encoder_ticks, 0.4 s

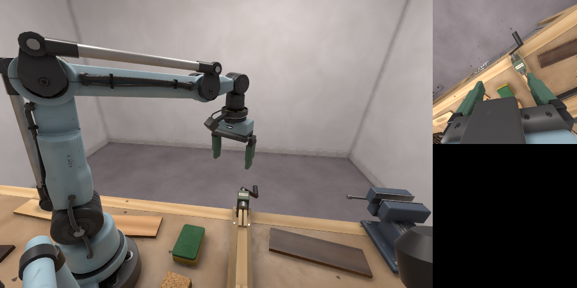R joints 3 8 99 0 90 -23, 378 -17 1104, -1 0 -100, 35 -94 -1, 94. Camera 55 -367 1396, 54 71 -46, 80 -60 0
2078,2135,3175,2050,3077,1782,94

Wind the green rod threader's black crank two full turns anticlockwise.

2103,2383,3208,2046,3076,1533,94
